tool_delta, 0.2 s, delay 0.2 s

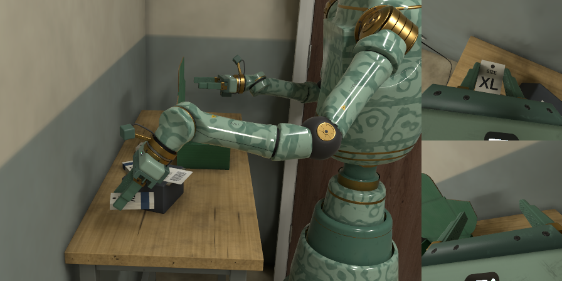R -27 372 1575, -99 -3 -16, -16 8 98, 110. L -178 464 889, -61 78 -10, -16 0 99, 47. Base. Camera 542, 1 35 94, 100 -3 0

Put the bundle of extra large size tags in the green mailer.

R500500500 L473555405497502505495 B500500500
